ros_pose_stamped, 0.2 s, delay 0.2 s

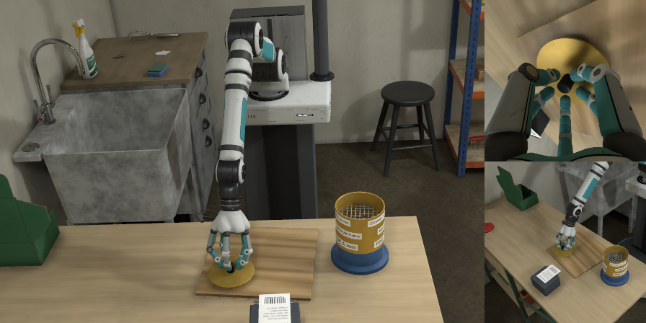R 774 -48 866, 43 -3 -90, -21 97 -13, 35, tips 0 -26 147, 24 -8 146, 15 21 147, -15 21 147, -24 -8 147. Camera 2087 262 1972, -85 -16 -51, -13 99 -10
pose: {position: {x: 0.7740, y: -0.0484, z: 0.8657}, orientation: {x: -0.119, y: 0.968, z: -0.040, w: 0.215}}
gripper: {position: 0.0352}
thumb: {thumb_x: 0.0000, thumb_y: -0.0256, thumb_z: 0.1465}
index: {index_x: 0.0244, index_y: -0.0082, index_z: 0.1463}
middle: {middle_x: 0.0147, middle_y: 0.0207, middle_z: 0.1467}
ring: {ring_x: -0.0150, ring_y: 0.0209, ring_z: 0.1466}
little: {little_x: -0.0244, little_y: -0.0078, little_z: 0.1468}

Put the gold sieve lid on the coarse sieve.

pose: {position: {x: 0.7738, y: -0.0483, z: 0.8653}, orientation: {x: -0.119, y: 0.968, z: -0.040, w: 0.215}}
gripper: {position: 0.0260}
thumb: {thumb_x: 0.0000, thumb_y: -0.0207, thumb_z: 0.1466}
index: {index_x: 0.0204, index_y: -0.0067, index_z: 0.1462}
middle: {middle_x: 0.0117, middle_y: 0.0165, middle_z: 0.1465}
ring: {ring_x: -0.0121, ring_y: 0.0159, ring_z: 0.1469}
little: {little_x: -0.0195, little_y: -0.0058, little_z: 0.1469}
